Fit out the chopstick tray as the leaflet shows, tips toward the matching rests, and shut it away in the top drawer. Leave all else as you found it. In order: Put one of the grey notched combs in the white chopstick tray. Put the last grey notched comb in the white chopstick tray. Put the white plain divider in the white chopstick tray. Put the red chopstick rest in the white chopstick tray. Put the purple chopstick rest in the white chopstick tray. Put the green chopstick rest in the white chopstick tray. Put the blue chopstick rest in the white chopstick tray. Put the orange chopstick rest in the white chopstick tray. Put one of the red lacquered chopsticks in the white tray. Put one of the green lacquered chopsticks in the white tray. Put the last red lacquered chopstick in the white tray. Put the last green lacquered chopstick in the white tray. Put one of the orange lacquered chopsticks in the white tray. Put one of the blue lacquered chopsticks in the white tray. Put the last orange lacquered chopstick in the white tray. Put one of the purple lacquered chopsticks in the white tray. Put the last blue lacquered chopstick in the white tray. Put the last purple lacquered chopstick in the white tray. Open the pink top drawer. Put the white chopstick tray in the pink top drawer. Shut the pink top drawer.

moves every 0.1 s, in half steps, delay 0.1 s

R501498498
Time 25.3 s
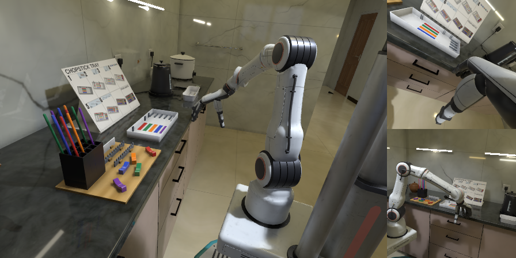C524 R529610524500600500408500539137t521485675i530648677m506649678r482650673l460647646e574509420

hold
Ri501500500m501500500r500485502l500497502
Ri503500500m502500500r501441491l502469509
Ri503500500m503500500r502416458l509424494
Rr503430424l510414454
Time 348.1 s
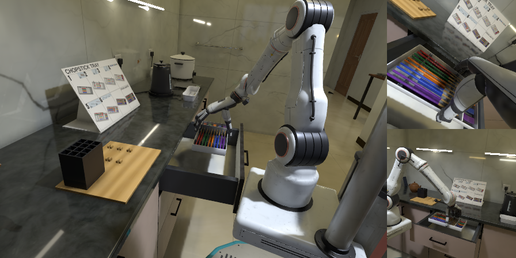C524 R536617504500600499402500519137t522488676i530657671m506657672r482656670l460651643e579486424

R499568497t498524504i500488504m500493502r501494502
R499566497
R501564498
R501560498
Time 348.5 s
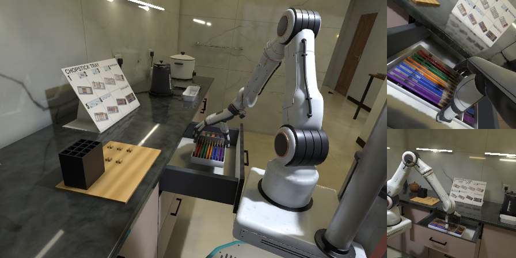C524 R536633504500600499402500519137t521488676i530657671m506657673r482656670l460651643e578491434

R501554498
R499542497
R498530499
R500524500
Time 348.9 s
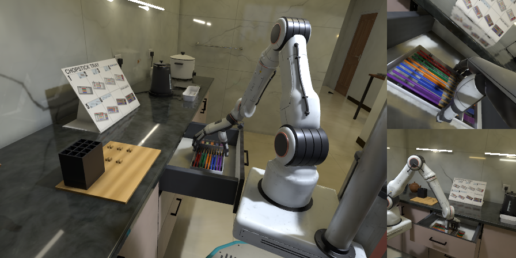C524 R536645504500600499402500519137t521488675i530657671m506657673r482656670l460651643e577496443

R501520498
R501510498
hold
hold
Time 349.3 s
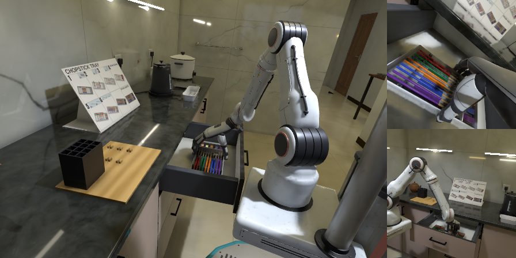C524 R536649504500600500402500519137t521488675i530657671m506657673r482656670l460651643e577499446

hold
hold
R499500497
R498502499
R500504500
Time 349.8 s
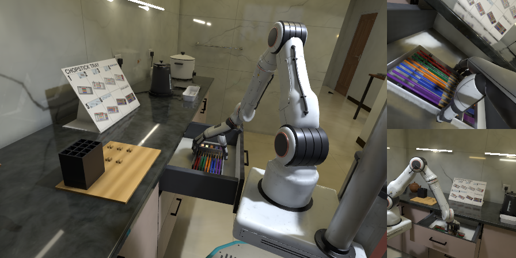C524 R536650504500600500402500519137t521488675i530657671m506657673r482656670l460651643e577499447

R500502500
R501502498
R499502497
R501504498
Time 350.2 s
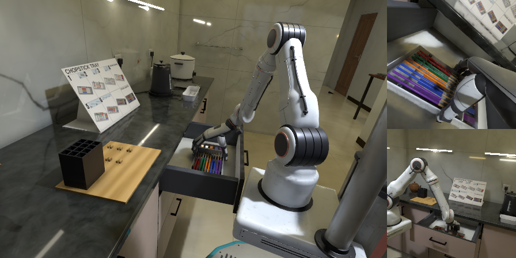C524 R536651504500600500402500519137t521488675i530657671m506657673r482656670l460651643e576500448

R501496498
hold
hold
hold
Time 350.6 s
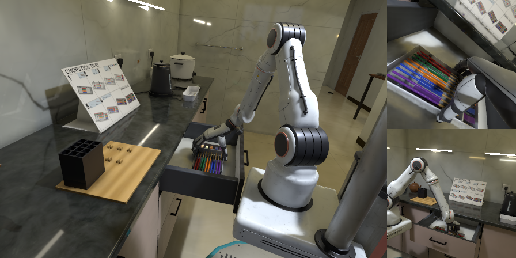C524 R536651504500600500402500519137t521487675i530657671m506657673r482656670l460651643e576500448

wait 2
R499498497t500522504i499489504m500494501r500495501
Rt500510502i500495501m500497500r500498501
Rt500499500i500500499m500501500r500501500
Rt500499499i500501499m500501499r500501499l500501499
Rt500499499i500502499m500502499r500502499l500502498
Rt500498499i500503499m500502498r500502498l500503498
Rt500496498i500504497m500504497r500504497l500505497
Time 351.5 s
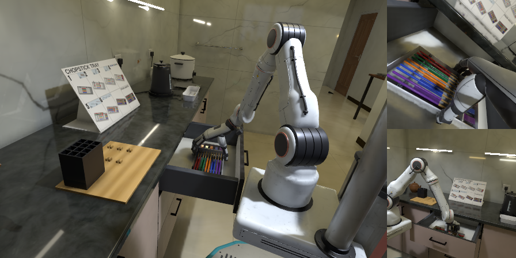C524 R536651504500600500402500519137t521485674i530658670m506658672r482658669l460652642e576500448

Rt500488494i500510493m500509494r501507494l500512491
Rt501485491i500508494m500507496r500508493l501508493
Rt507486492i500504497r500506495l500506495
Rt503493495i500499501
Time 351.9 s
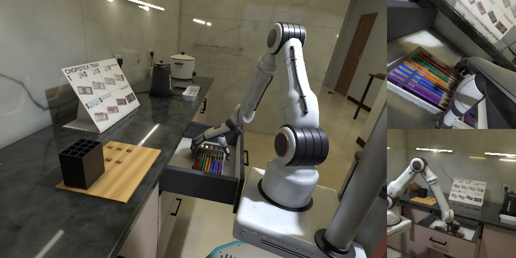C524 R536651504500600500402500519137t521474669i530667664m506666667r482665663l461661636e576500448

Rt498497498
hold
hold
R498478499
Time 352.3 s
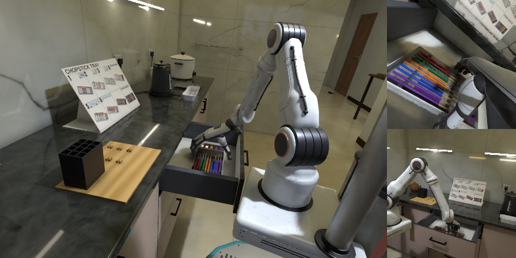C524 R536651504500600500402500519137t522467664i530666665m506667667r482667661l460664634e576500448

R497458501
R497446501
R498444499
R499428497
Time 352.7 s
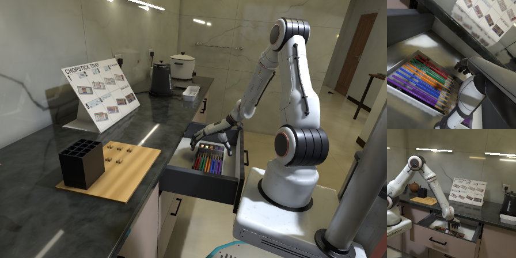C524 R535644504500600501402500519137t521467664i530666665m506667667r482667661l460664634e577496443

R502412497500502500500
R506400499498504499500
R512400496498504499500
R541424489497504501500
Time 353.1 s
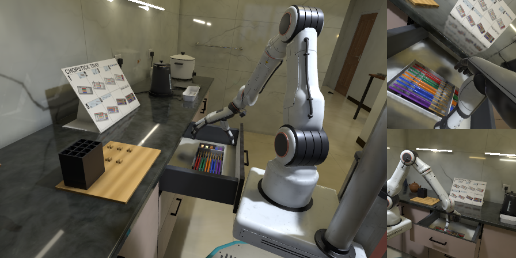C524 R536625504500600501402499520137t521467664i530666665m506667667r482667661l460664634e579488429

R574454479497506501500
R601480470497506501500
R605496468498506499500
R569502478
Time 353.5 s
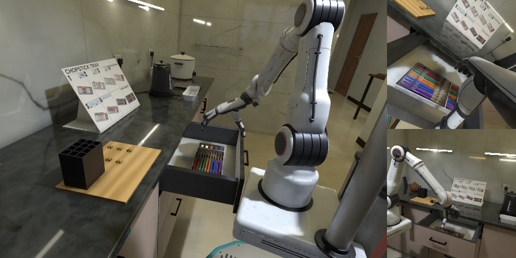C524 R550614500499600501403498524137t521467664i530666665m506667667r482667661l460664633e583483417

hold
R501502498
hold
hold
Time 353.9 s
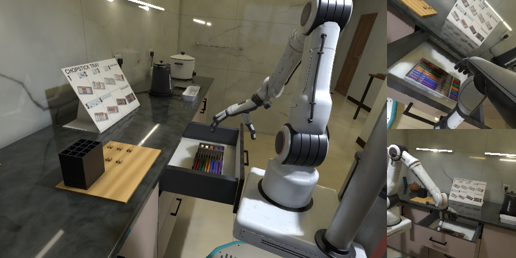C524 R559614497499600501403499526137t521467664i530666665m506667667r482667661l460664633e585483415

hold
R550498485500502500500
R601498470500506500500
R622498463499508502500
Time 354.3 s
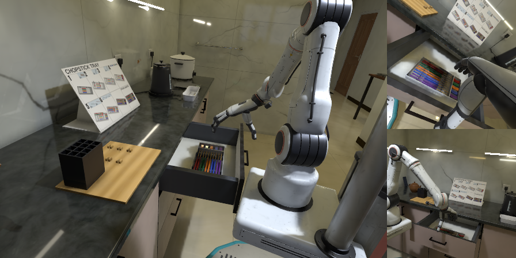C524 R563614496500600500403500526137t521467664i530666665m506667667r482668661l460664633e586483415

R621502462498508499500
R618502465497506498500
R619502463497506498500
R616510466498506496500
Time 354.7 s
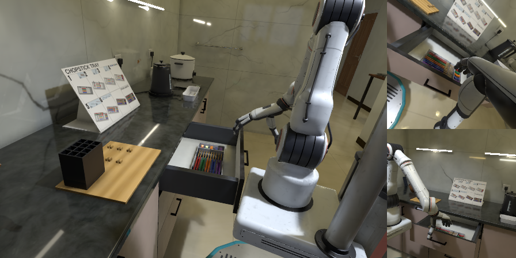C524 R589614489498600501405498531137t521467664i530666665m506667667r482668661l460664633e592482411

R606522466496506495500
R573552476496506495500
R539584487
R513600494498504496500
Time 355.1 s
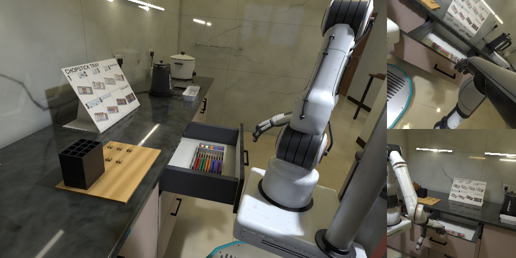C524 R611619482498600501407498536137t521467664i530666665m506667667r482668661l460664633e600484415

R502598497
R498586496499502497500
R498564499501502498500
R498532499
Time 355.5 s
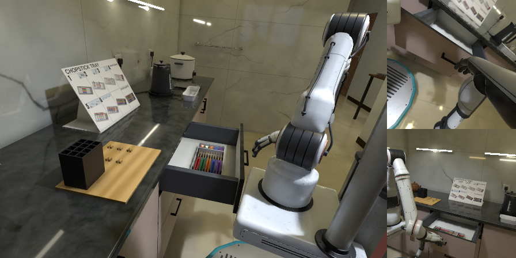C524 R613640482499600499408499538137t521467664i530666665m506667667r482668661l460664633e611492427

hold
hold
hold
R498500499
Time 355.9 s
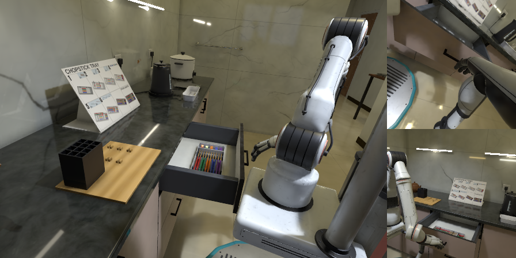C524 R613645482499600500408499538137t521467664i530666665m506667667r482668661l460664633e612494430

hold
hold
R497502501
hold
hold
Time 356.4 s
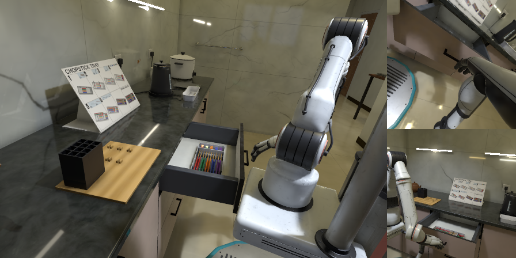C524 R613645482499600500408499538137t521467664i530666665m506667667r482668661l460664633e612494430

R498498499
hold
R493498500
R484498502
R477498502
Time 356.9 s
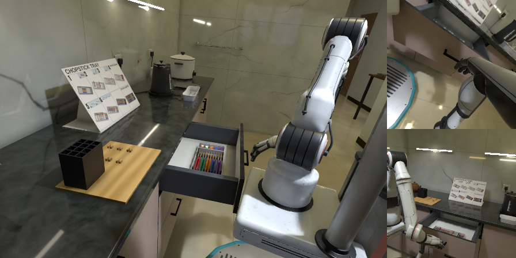C524 R612645482499600500408499538137t521467664i530666665m506667667r482668661l460664633e612494430

R473498504
R468498505
R455500507
R440500508m500504498
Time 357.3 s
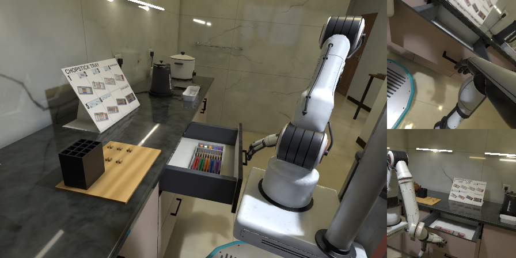C524 R607645483499600500408499539137t521467664i530666665m506663668r482668661l460664633e610493430

R427500512m500505498
R415500514m500506498
R405500517m500508497
R400500518
